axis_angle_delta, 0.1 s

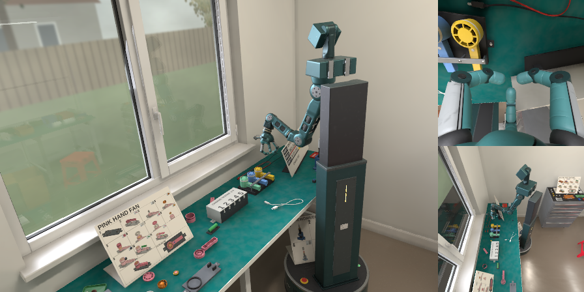R 401 189 931, -3 -19 -98, 19 -97 18, 24, tips 0 -20 136, 17 10 137, -17 10 136. Base. Camera -1453 923 1803, 91 -19 -37, -24 -97 -10

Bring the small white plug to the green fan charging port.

position: -4.6 2.4 -2.0; rotation: 0.21 -0.06 0.98 8.7; gripper: 2.4; thumb: 0.0 0.0 0.0; index: 0.0 0.1 0.0; middle: 0.0 0.0 0.0
base: 0.0 0.0 0.0
